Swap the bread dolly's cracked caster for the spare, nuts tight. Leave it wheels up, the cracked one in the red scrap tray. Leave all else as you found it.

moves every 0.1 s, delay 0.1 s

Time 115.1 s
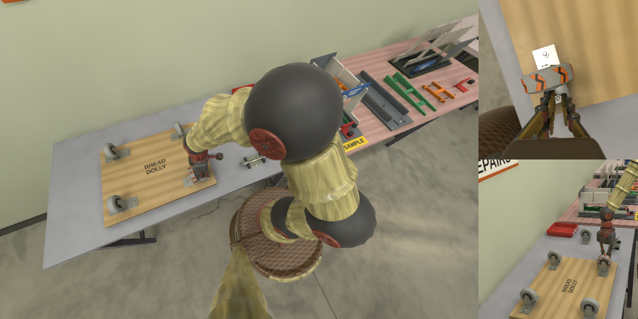C565 R464685322493600496473502596012e522535285

R502498499506439503500
R502498499506439503500
R502498499506439503500
R502498499506440502500
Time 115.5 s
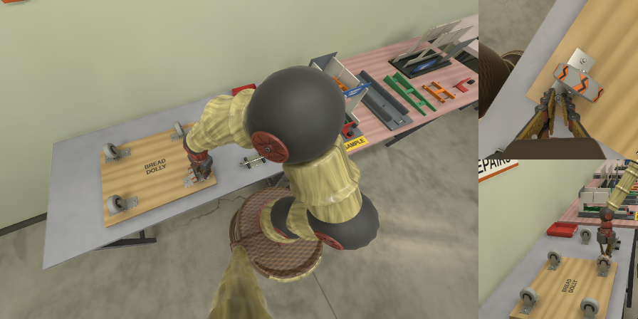C565 R464685322493600497409495541012e523535284

R502498499505448502500
R502499499504459502510
R502499499502477502508
R502499500501492501500
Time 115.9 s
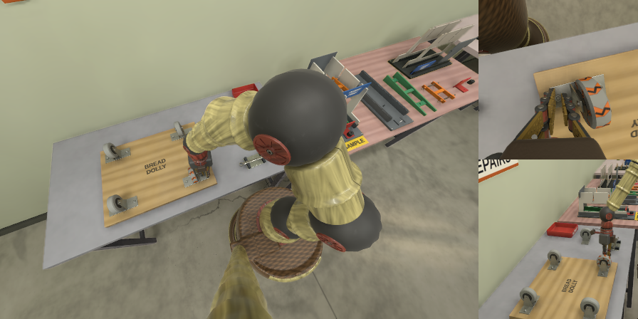C565 R464685322493600497404492474012e523536284

hold
hold
hold
R502498500
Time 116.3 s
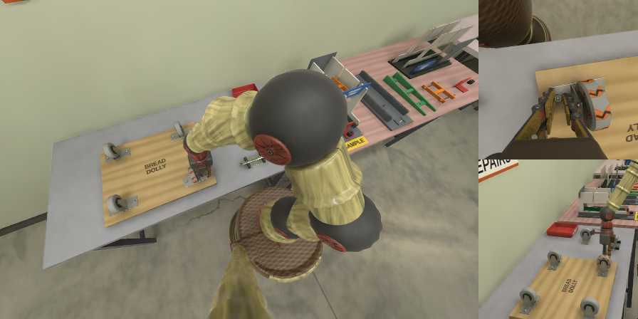C565 R464685322493600497405492471020e523536284

R502494499500505500500
R501491499499513500500
R502490499497532499500
R503490499496550499500
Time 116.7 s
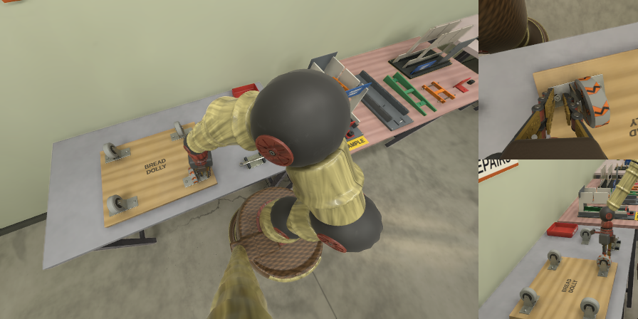C565 R464685322492600497402492483020e525535283

R503492499496559499500
R501498499495561498500
R500500500494561498500
R500500501494561498500
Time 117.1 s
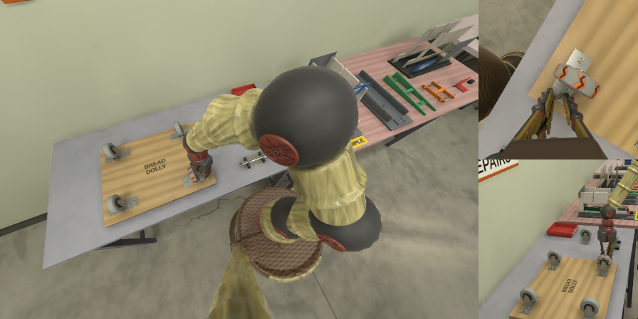C565 R463683322492600497422496562020e524534283

R502499500495561498500
R504498500495561499500
R503498499495561499500
R502498499495561499500
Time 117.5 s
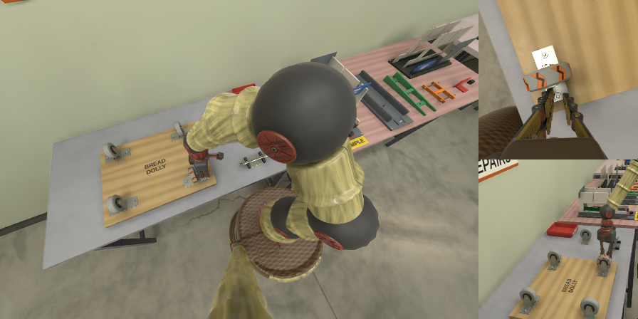C565 R464683322492600497498503600020e524534283

R500499499495561498500
R500499500495561498500
R500498500495561499500
R501498499495561499500
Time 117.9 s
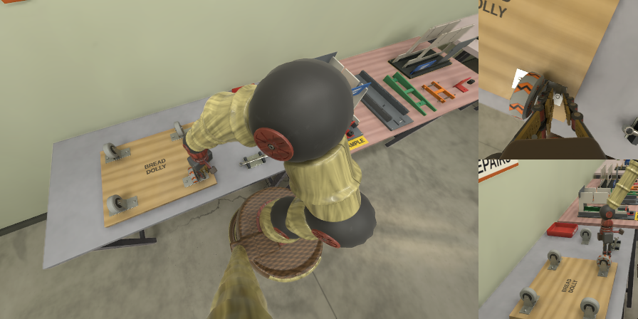C565 R464683322493600497576507565020e523533284

R502498499495561499500
R502499499495561499500
R502498500495561499500
R502498499494561499500
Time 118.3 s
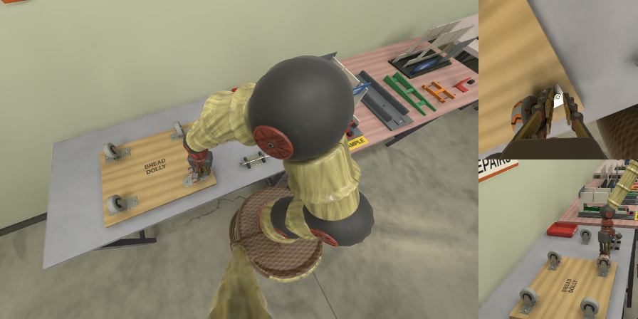C565 R464683322492600497598507482020e523532284

R501498499494561499500
R500499499495560498500
R500499499495560498500
R500499498495560499500
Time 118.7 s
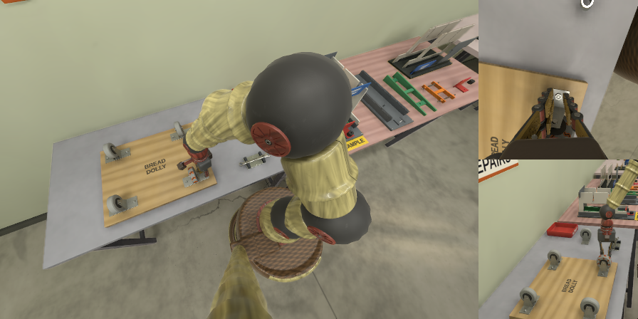C565 R464683322493600497550501413020e522532285

R501498499496554499500
R501498499497544499500
R501498500498526499500
R501498500499510500500
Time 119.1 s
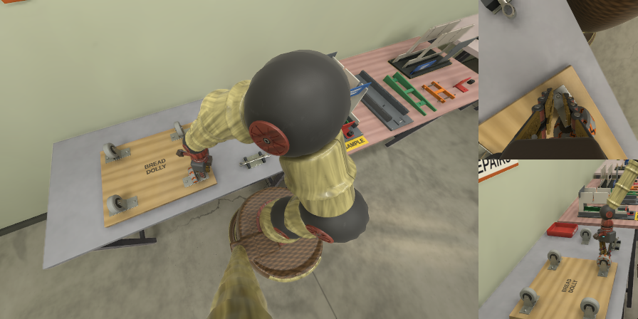C565 R464683322492600497481496402020e522532285

hold
R502499499
R502500499500500500500
R502503499500503500500
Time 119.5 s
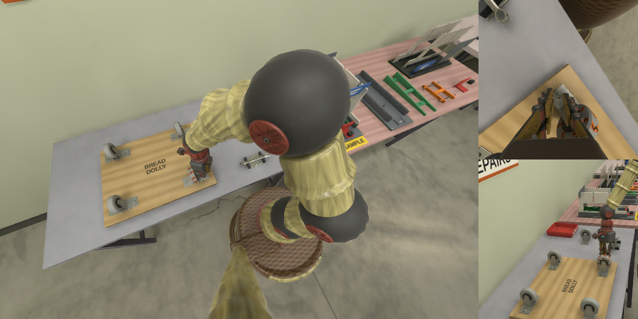C565 R464683322492600497477495403020e522532285

R502507499500506500480
R502506498500505500500
hold
hold
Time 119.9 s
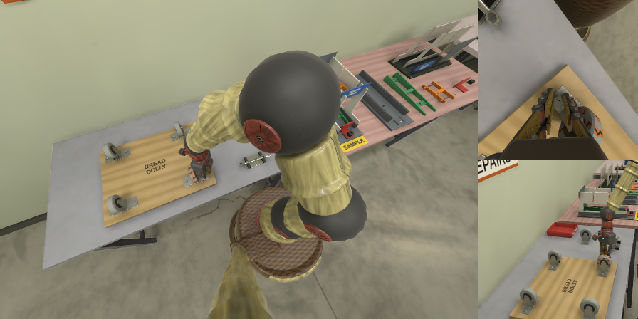C565 R464685322492600497471495404020e520532286

hold
hold
hold
hold
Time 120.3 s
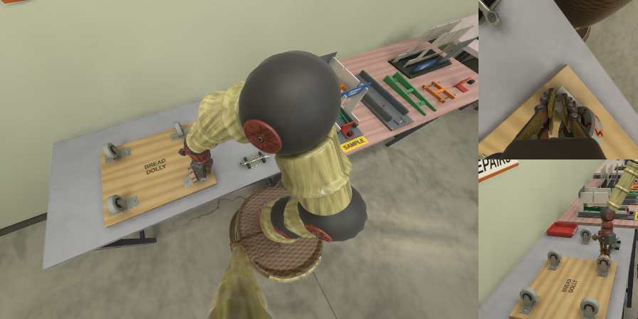C565 R464685322492600497472495404013e520532286

R501498499500498500500
R501498500501486501500
R501498500502471501500
R501498499503456501500
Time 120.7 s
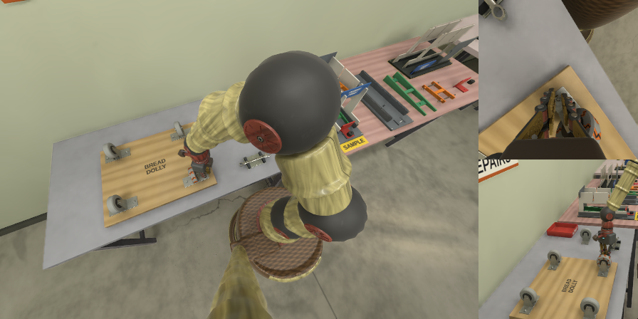C565 R464685322492600497485496401013e520532286

R501498499505446502500
R501498499506441502500
R501498499506440502500
R501498499505440502500
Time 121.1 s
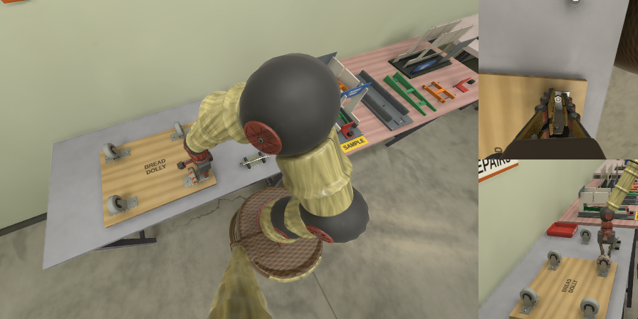C565 R464685322493600497558501418013e520533286

R502498498505440503500
R502498498505439503500
R502498498505439503500
R502498498505440502500
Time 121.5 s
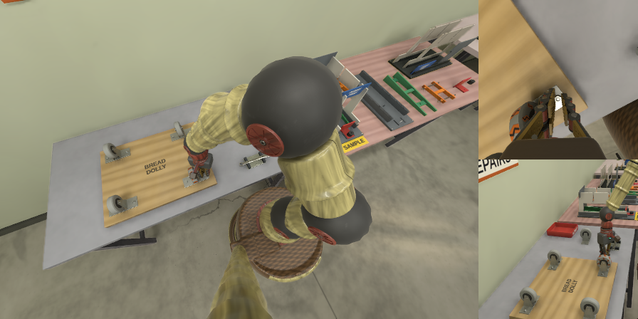C565 R464685322493600497599507492013e521533285

R502498498505440502500
R503498498505440502500
R503498498505440502500
R503498498505440502500
